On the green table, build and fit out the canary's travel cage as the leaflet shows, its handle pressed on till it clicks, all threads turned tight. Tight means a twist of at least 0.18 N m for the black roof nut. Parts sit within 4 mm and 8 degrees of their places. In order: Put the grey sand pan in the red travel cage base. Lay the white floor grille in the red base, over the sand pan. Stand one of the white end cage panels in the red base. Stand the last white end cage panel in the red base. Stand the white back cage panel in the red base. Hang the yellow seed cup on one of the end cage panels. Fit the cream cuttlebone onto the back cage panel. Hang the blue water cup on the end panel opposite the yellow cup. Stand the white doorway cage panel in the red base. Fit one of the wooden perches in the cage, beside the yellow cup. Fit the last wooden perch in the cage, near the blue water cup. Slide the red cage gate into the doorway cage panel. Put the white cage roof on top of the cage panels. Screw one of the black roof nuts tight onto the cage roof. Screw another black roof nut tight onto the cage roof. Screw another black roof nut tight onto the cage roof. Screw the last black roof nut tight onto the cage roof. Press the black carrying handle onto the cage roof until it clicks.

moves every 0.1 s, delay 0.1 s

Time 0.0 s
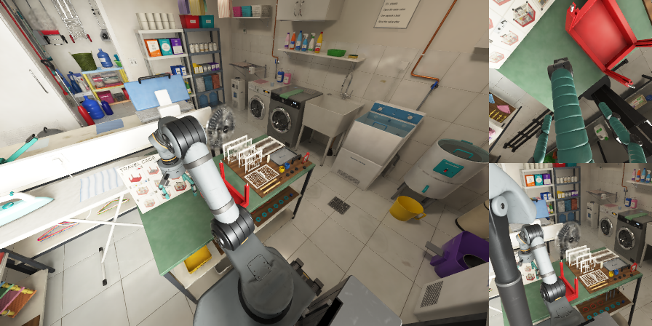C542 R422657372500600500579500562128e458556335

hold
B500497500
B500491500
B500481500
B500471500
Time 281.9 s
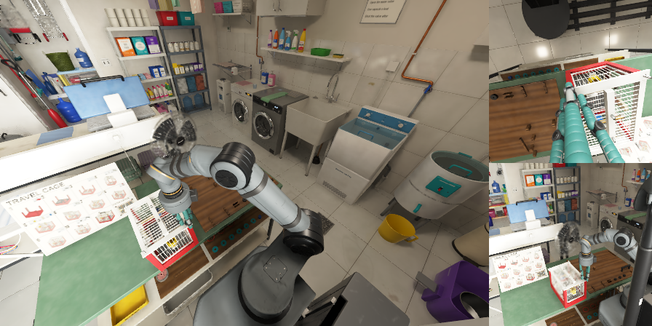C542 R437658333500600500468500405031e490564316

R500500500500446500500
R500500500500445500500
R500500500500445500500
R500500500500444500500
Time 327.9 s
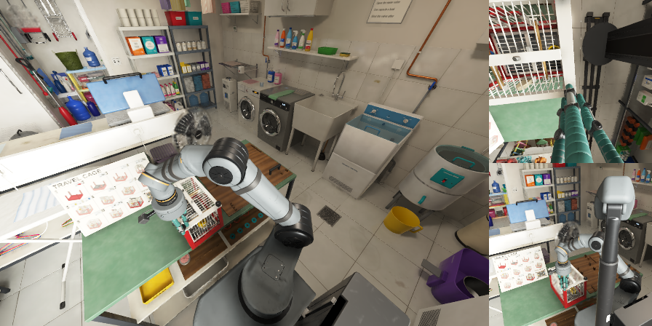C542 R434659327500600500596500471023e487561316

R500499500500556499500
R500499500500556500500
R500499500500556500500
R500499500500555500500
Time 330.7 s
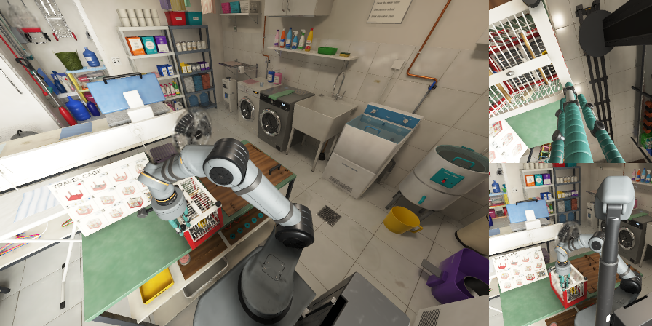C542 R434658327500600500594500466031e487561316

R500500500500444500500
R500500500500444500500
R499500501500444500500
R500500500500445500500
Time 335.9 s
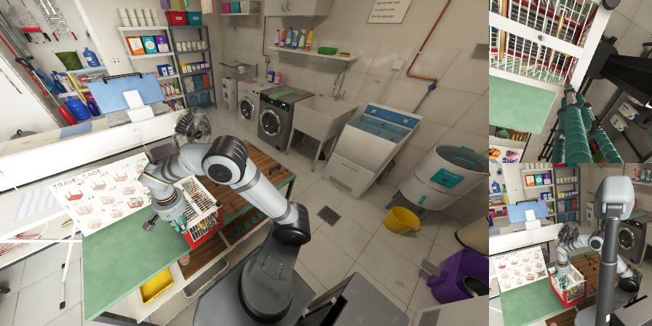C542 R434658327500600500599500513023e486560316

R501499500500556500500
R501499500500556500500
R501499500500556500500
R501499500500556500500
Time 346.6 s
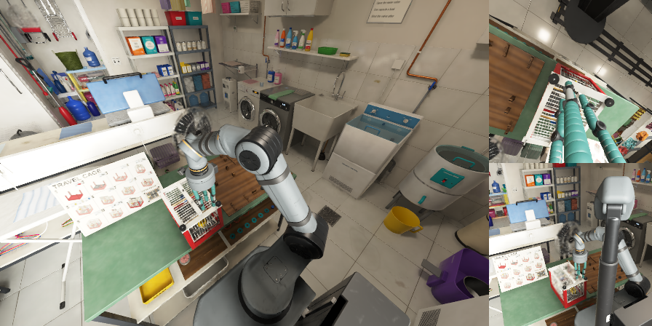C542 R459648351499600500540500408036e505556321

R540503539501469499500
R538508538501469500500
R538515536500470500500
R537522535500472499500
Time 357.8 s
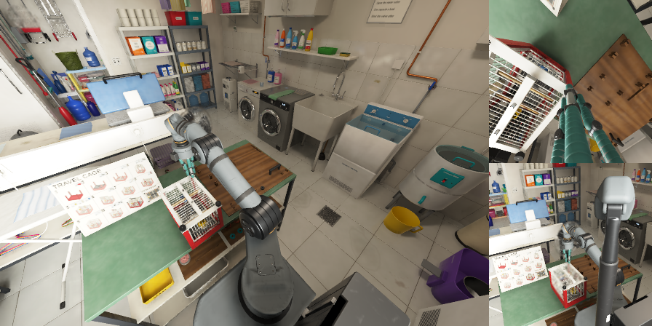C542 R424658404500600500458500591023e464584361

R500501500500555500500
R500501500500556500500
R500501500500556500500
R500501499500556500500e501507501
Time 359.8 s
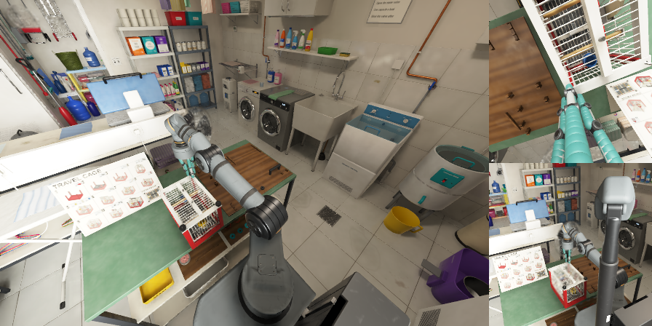C542 R424658404500600500442500418023e464598363

R500500501500532500500
hold
hold
R500500500500500500500
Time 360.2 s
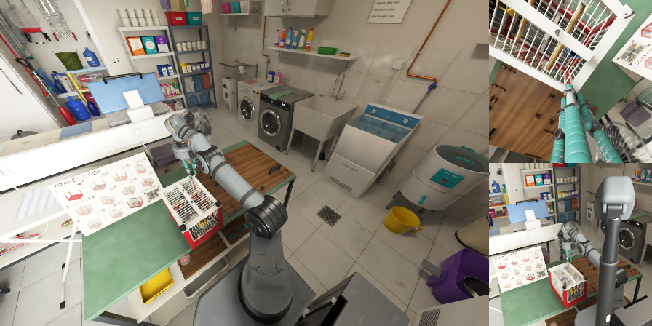C542 R424658404500600500410500456023e464599363

hold
hold
R500500500500500500510
R500500500500500500508
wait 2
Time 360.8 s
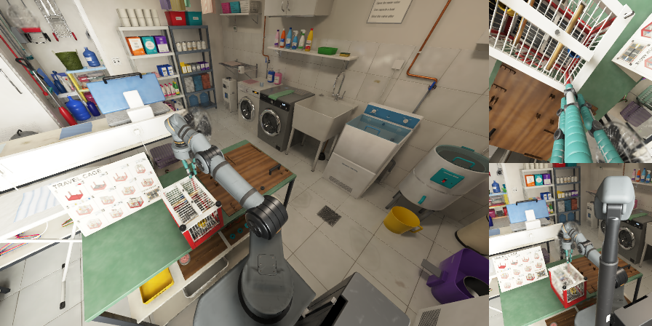C542 R424658404500600500410500456027e464599363

R500500500500496500500
R500500500500477500500
R500500500500456500500
R500500500500446500500
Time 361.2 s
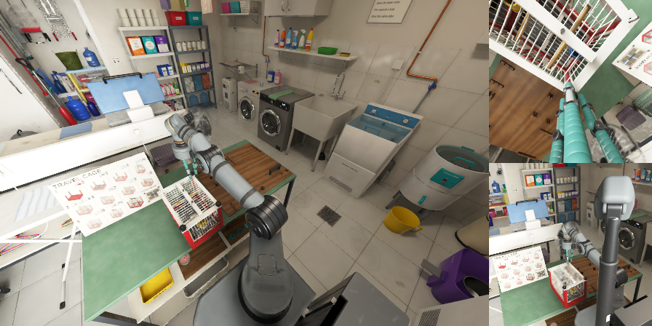C542 R424658404500600500418500443031e464598363

R500500500500444500500
R500500500500444500500
R500500500500445501500
R500500500500445500500e500493499
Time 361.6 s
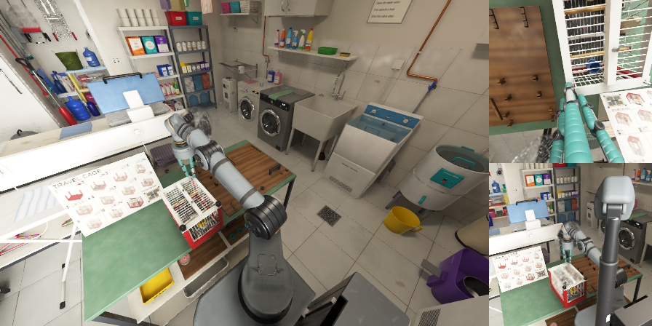C542 R424658404500600500486500401031e464592362

R500500500500445500500
R499500500500444500500
R500499501500444500500
R500500500500445500500e500495499
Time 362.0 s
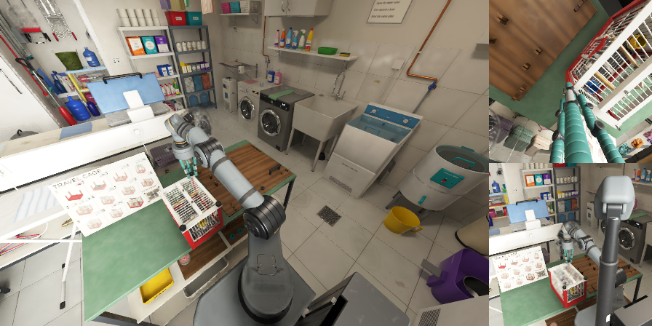C542 R424658404500600500564500423031e465589361

R500500500500445500500
R500500500500444500500
R500500500500444500500
R500500500499445500500e500498500
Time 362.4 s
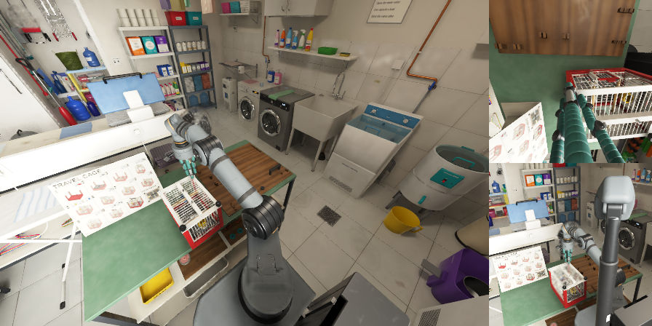C542 R424658404500600500600500496031e464586361

R500499500499445500500
R500500500500444500500
R500500500500444500500
R501500500500445500500
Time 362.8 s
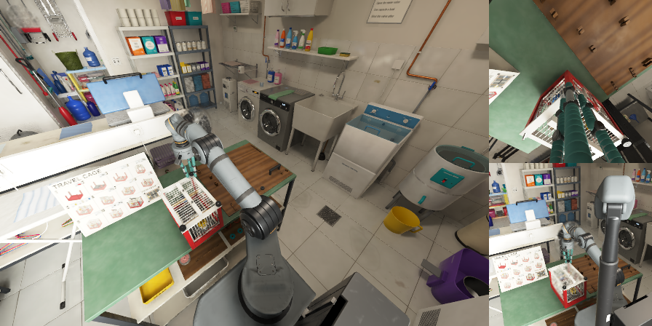C542 R424658404500600500570500572031e464584360

R500500500500445500500e499499500
R500500500500444500500
R500500500500444500500
R500500500500444500500
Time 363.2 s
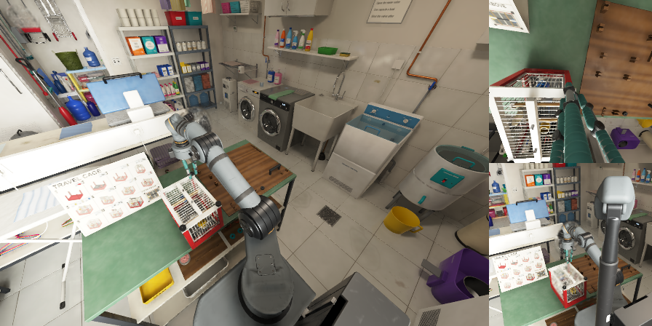C542 R424658404500600500494500600031e464583360

R500500500500445499500
R500500500500445499500e498500499
R499500500500444500500
R500500500500444500500
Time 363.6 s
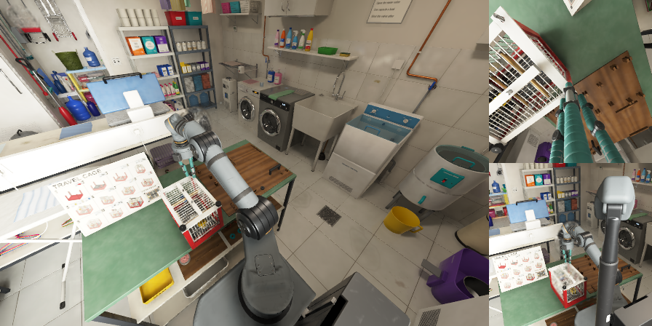C542 R424658404500600500422500562031e463582360

R500500500500448500500
R500500500500468500500
R500500500500489500500
hold
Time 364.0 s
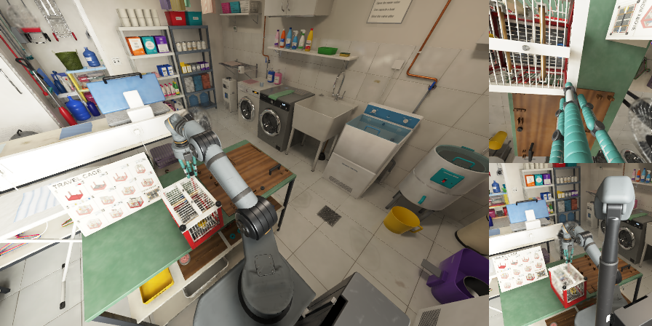C542 R424658404500600500400500497031e463581360

hold
R500500500500500500469
hold
hold
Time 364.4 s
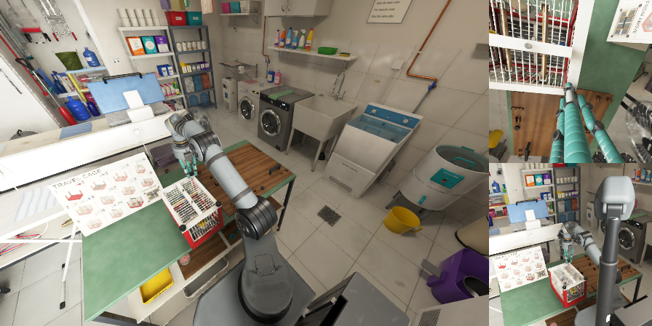C542 R424658404500600500400500496027e463581360

hold
hold
hold
R499500500500504500500
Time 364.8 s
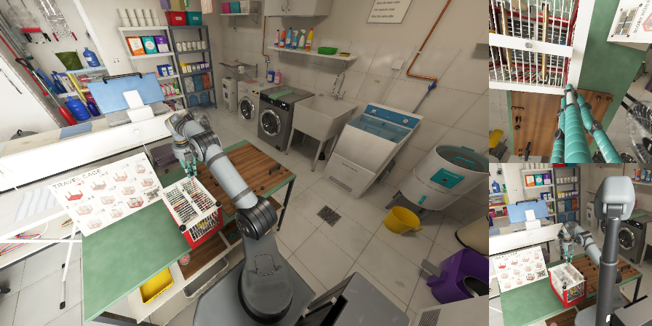C542 R424658404500600500400500496023e463581360

R499500500500523500500e502504500
R499500500500544500500
R499500500500554500500
R499500500500556500500
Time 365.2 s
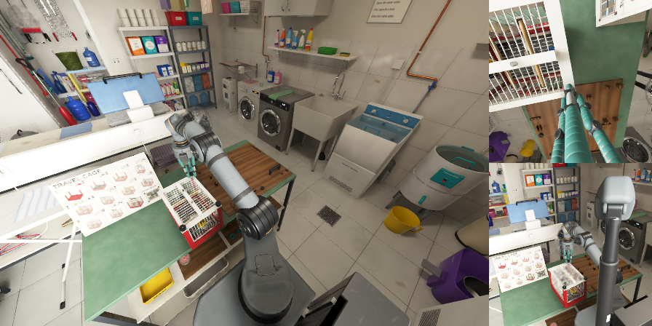C542 R424658404500600500408500539023e463582360

R499500500500556500500
R499500500500556500500e502504500
R499500500500556500500
R499500500500556500500
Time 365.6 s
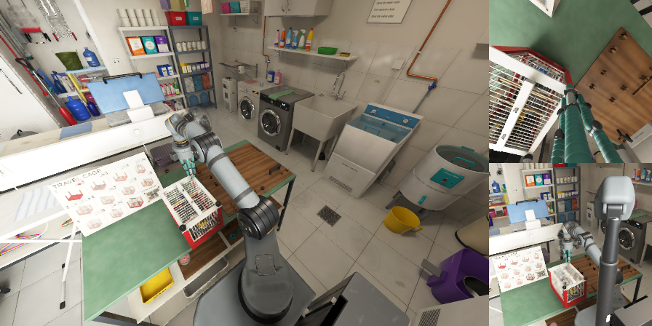C542 R424658404500600500468500595023e464582360

R499500500500555500500
R500500501500555500500e501504502
R500500501500556500500
R500500501500556500500
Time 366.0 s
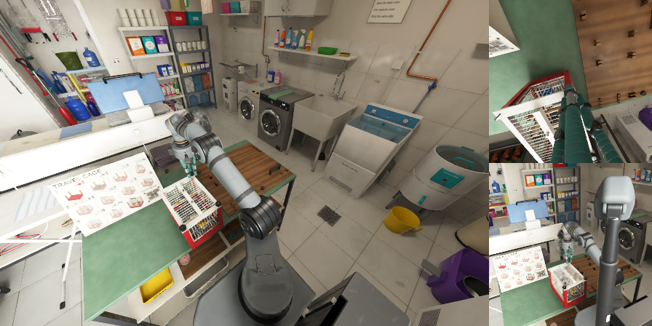C542 R424658404500600500548500588023e464583361

R500500500500556500500e500505502
R500500500500555500500
R500500500500556500500
R500500500500556500500
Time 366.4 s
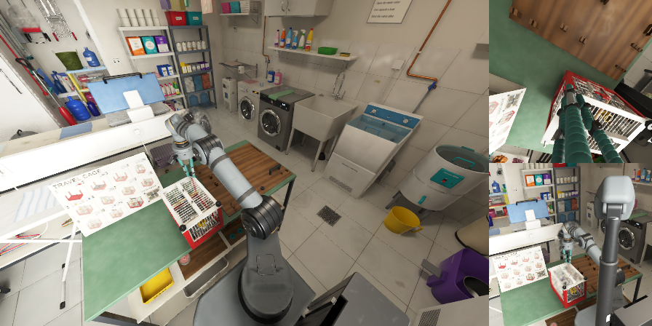C542 R424658404500600500597500523023e465585361

R500500500500556500500e501507501
R500499500500555500500
R500499500500555500500
R500499500500556500500
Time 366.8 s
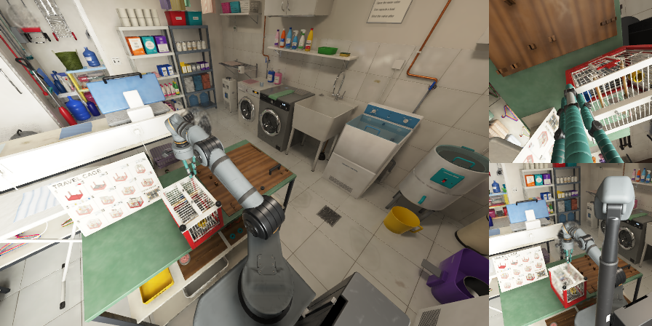C542 R424658404500600500582500443023e465587361

R500499500500556500500e500510502
R500499500500556500500
R500499500500556500500
R500499500500556500500
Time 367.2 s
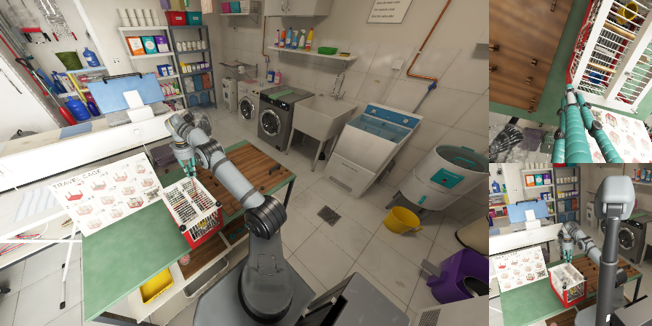C542 R424658404500600500512500401023e465591361

R500499500500555500500
R500499499500555500500e498510502
R500499499500556500500
R499499500500552500500
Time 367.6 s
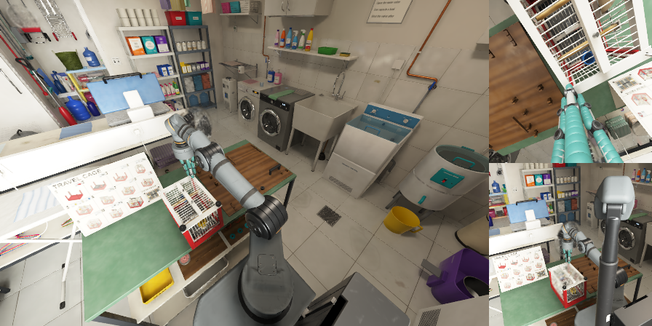C542 R424658404500600500434500425023e465594362

R499499500500532500500
R499499500500511500500
hold
hold
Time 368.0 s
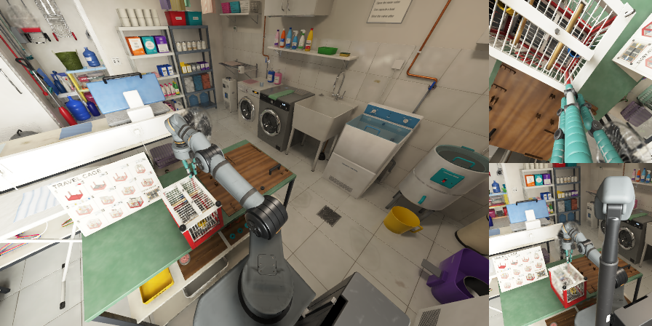C542 R424658404500600500410500456023e464597363

R499499500500499500510
R499499500500499500508
hold
R501501499500500500500
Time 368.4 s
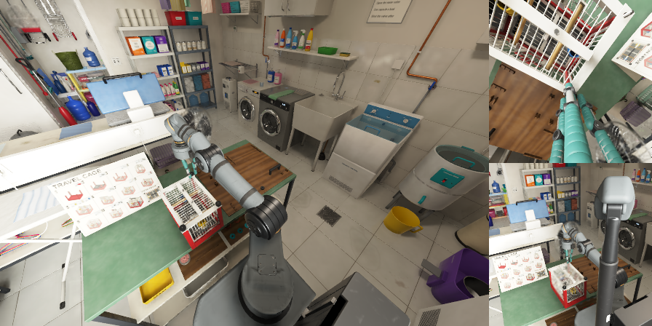C542 R424658404500600500410500456031e464597363

R501501500500488500500
R501500500500465500500
R500500500500449500500
R499500500500445500500e500492499
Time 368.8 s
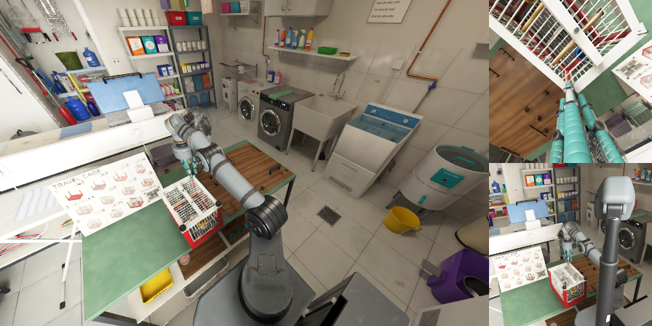C542 R424658404500600500430500428031e464596362

R500499500500444500500
R500500500500444500500
R500500500500445500500
R500500500500445500500
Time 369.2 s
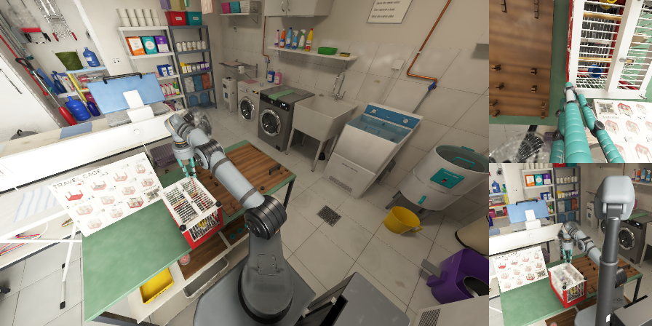C542 R424658404500600500506500400031e465592362

R500500500500444500500e499494500
R500499500500444500500
R500500500499444500500
R500500500500445500500
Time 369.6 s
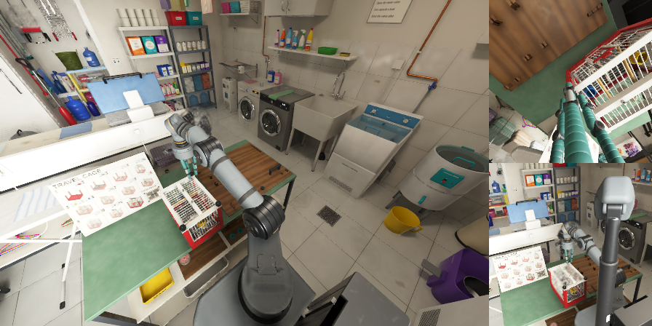C542 R424658404500600500579500438031e465588361

R500500500500445500500e500496499
R501500500500445500500
R500500501500444500500
R500500500500444500500
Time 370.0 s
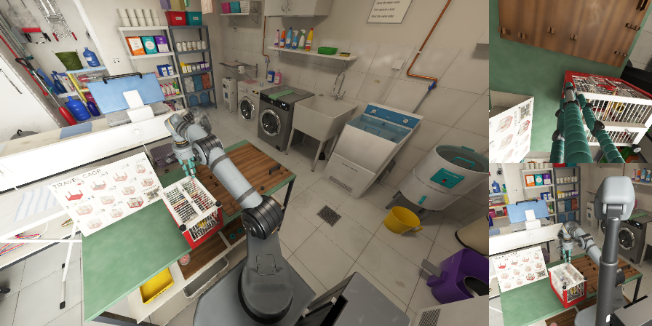C542 R424658404500600500599500517031e464585361

R500500499499445500500
R500499500500445500500e499499501
R500499500500444500500
R500500500500444500500
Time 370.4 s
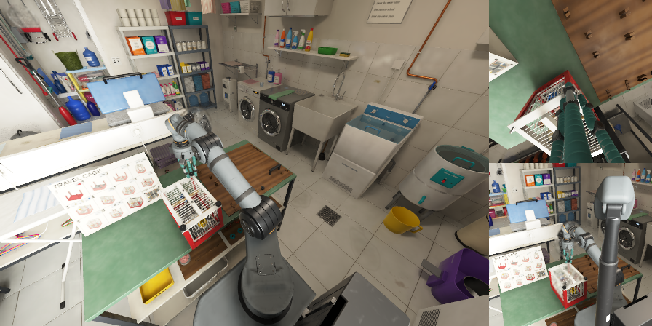C542 R424658404500600500554500584031e464584361

R500500500500445500500
R499500500500445500500
R500500500500444499500
R501500500500444499500e499502500
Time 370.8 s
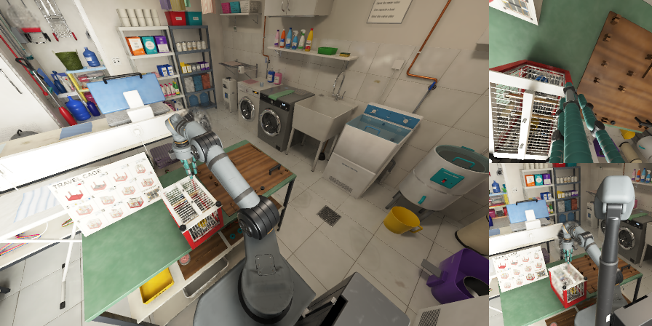C542 R424658404500600500473500596031e464582360

R500500500500444500500
R500500500500445500500
R500500500500445500500
R500500500500444500500
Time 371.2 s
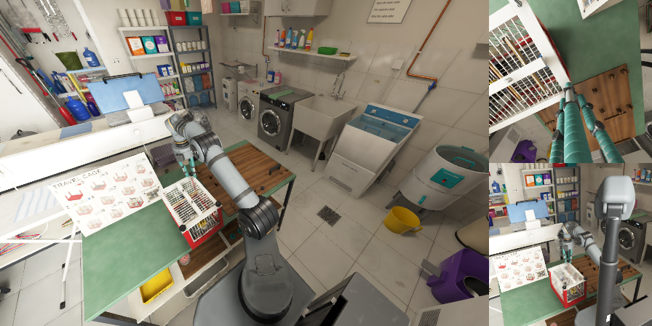C542 R424658404500600500410500545031e463582360

R500500500500457500500
R500500500500479500500
R500500500
hold
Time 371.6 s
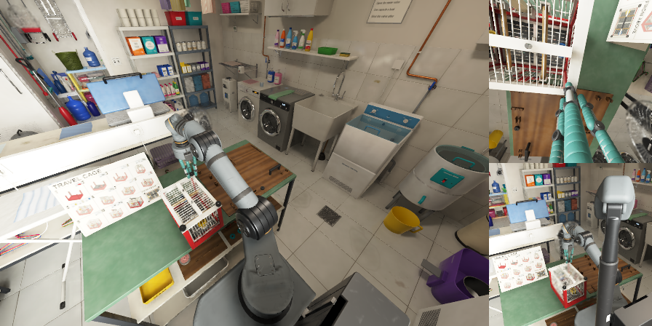C542 R424658404500600500400500496031e463581360

hold
R500500500500500500469
hold
hold
hold
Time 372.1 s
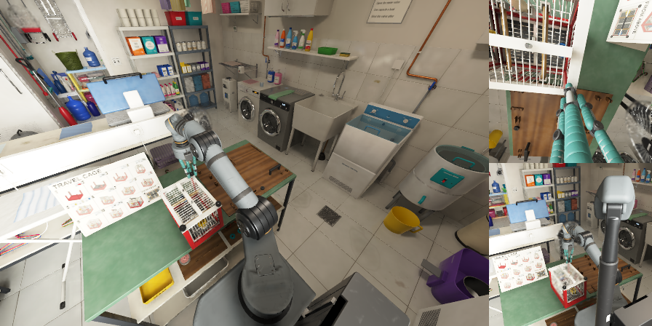C542 R424658404500600500400500496025e463581360

hold
hold
hold
hold
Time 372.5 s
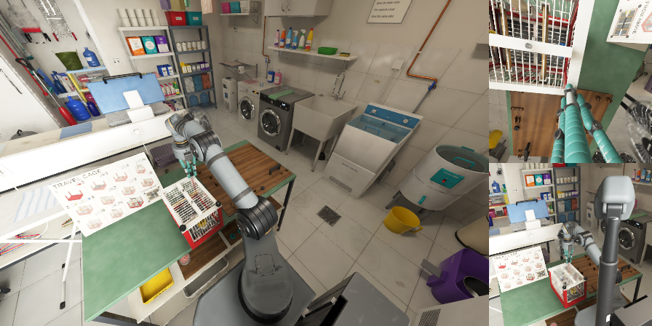C542 R424658404500600500400500496023e463581360

R500500500500513500500
R500500500500535500500e501504501
R500500500500550500500
R500500500500555500500
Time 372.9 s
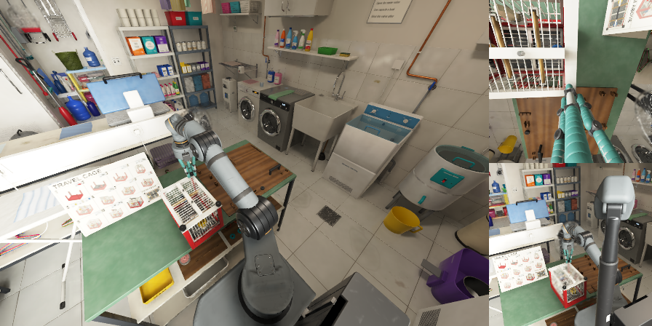C542 R424658404500600500402500520023e464581360

R500500500500556500500
R500500500500556500500
R500500500500556500500e500503501
R500500500500556500500
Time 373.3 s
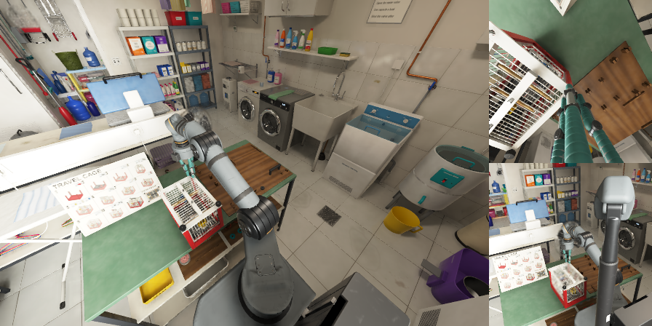C542 R424658404500600500449500586023e464581360

R500500500500555500500
R500500500500555500500e500505502
R500500500500556500500
R500500500500556500500
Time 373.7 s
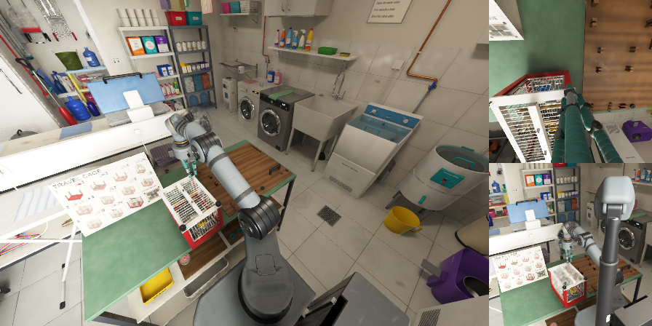C542 R424658404500600500529500596023e464583360

R499500500500556500500
R499500500500556500500e500506501
R499500500500555500500
R499500500500555500500
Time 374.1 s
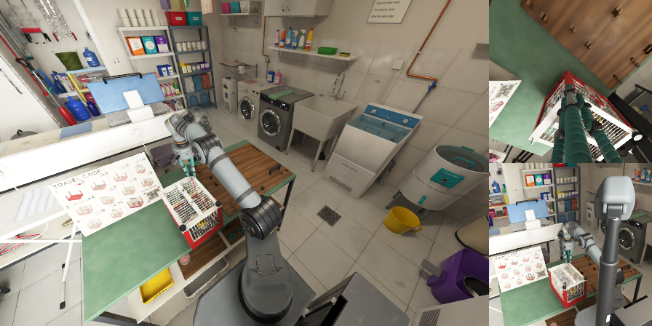C542 R424658404500600500591500542023e464584361

R499500500500556500500
R499500500500556500500e501507501
R499500500500556500500
R499500500500556500500
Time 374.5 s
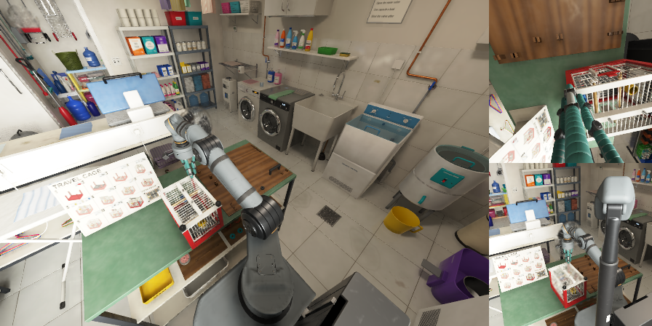C542 R424658404500600500592500461023e465587361

R499500500500555500500
R499500500500556500500e500508501
R499500500500556500500
R500500500500555500500
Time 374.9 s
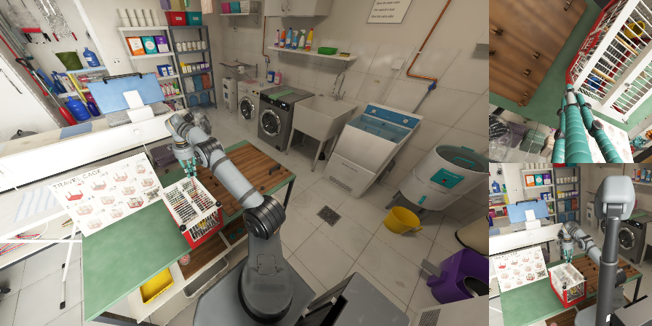C542 R424658404500600500532500405023e465589362

R500500500500556500500e500510502
R500499500500556500500
R500499500500556500500
R500499500500555500500
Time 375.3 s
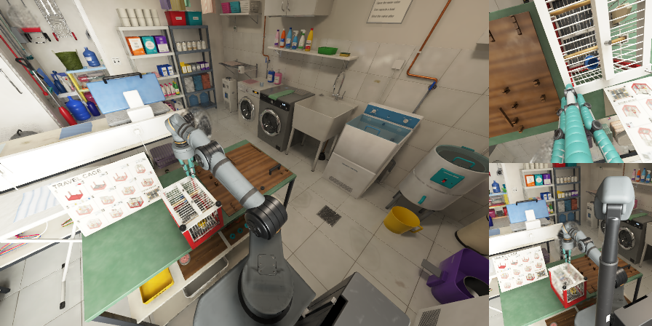C542 R424658404500600500451500413023e465593362

R500499500500543500500
R500499500500521500500
hold
hold
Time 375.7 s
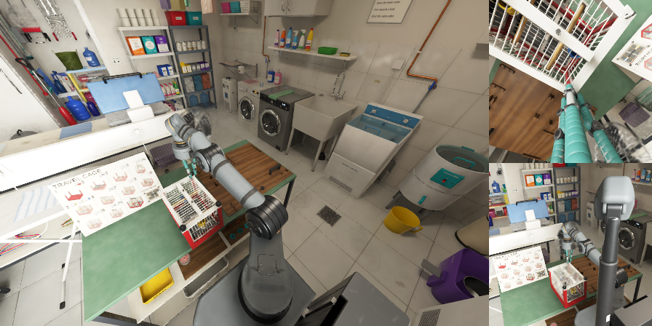C542 R424658404500600500410500456023e465596362

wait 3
R500498500
hold
hold
R500498500500500500510
R500498500500500500508
hold
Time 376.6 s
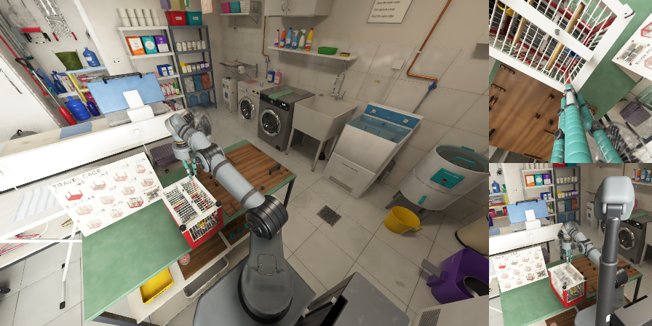C542 R424658404500600500410500456025e465596362

hold
R500501500500488500500
R500501500500465500500e500496500
R500501500500450499500
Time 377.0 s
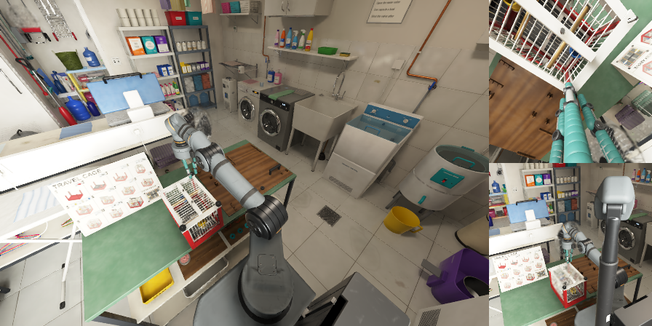C542 R424658404499600500418500443031e465595362

R500500500500445500500
R500500500500444500500
R501500500500444500500
R500499500500445500500e501494498
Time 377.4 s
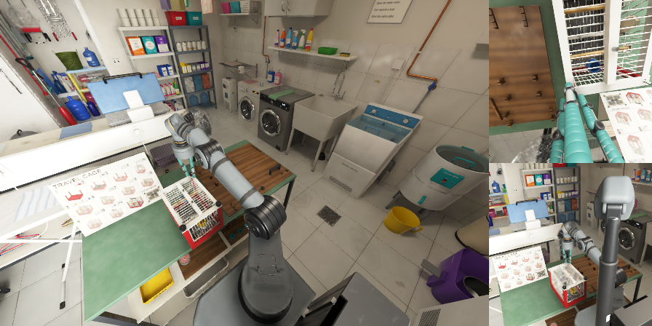C542 R424658404500600500486500401031e465591362

R500500500500445500500
R500500500500444500500
R500500500500444500500
R500500500500444500500
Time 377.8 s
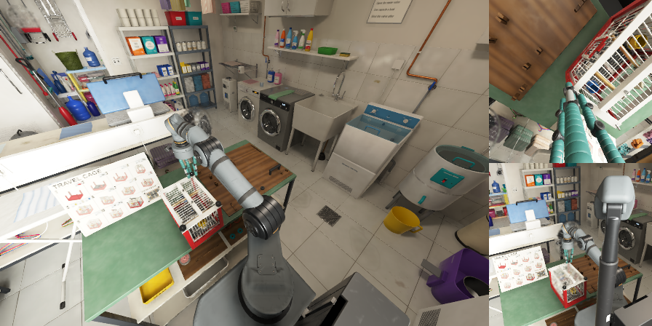C542 R424658404500600500564500423031e465588361

R500500500500445500500e500496499
R500500500500445500500
R500499500500444500500
R500499500499444500500
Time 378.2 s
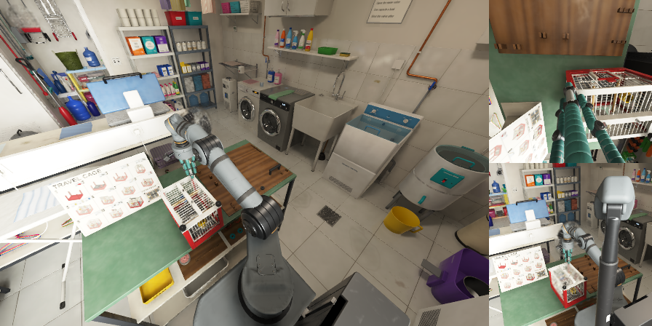C542 R424658404500600500600500496031e464586361

R500500500499445500500
R500501500500445500500e500499500
R500500500500444500500
R501500500500444500500
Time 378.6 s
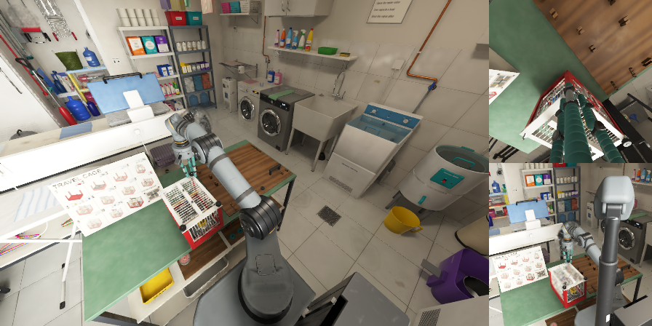C542 R424658404500600500570500571031e464584361

R500500500500444500500
R500500500500445500500
R500500500500445500500e499499500
R500500500500444500500
